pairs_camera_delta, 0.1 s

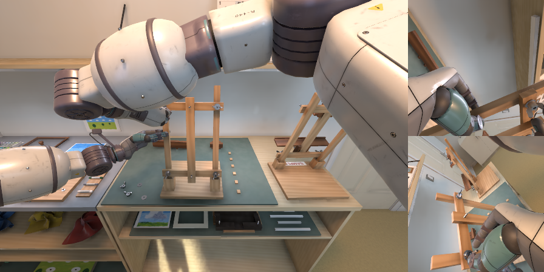R -154 -99 571, 0 -27 96, 84 53 14, 4, tips 22 41 153, 24 76 155, 8 54 93. L -159 -9 660, 98 -20 -5, 0 25 -97, 1, tips 22 -44 153, 24 -74 154, 9 -56 78. Base. Head 0 30. Camera 1444, 0 -87 -50

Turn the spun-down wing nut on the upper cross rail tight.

R: position x=+1 y=-4 z=+12 rotation rx=+0.4 ry=+0.1 rz=+0.1 grip=-1 thumb thumb_x=+0 thumb_y=+0 thumb_z=+0 middle middle_x=+0 middle_y=+0 middle_z=+0 | L: position x=+1 y=+0 z=+0 rotation rx=+0.2 ry=+0.0 rz=+0.0 grip=-1 thumb thumb_x=-1 thumb_y=-21 thumb_z=-7 index index_x=+4 index_y=+23 index_z=-9 middle middle_x=+0 middle_y=+0 middle_z=+0 | base forward=+0 left=+0 turn_left=+0.0
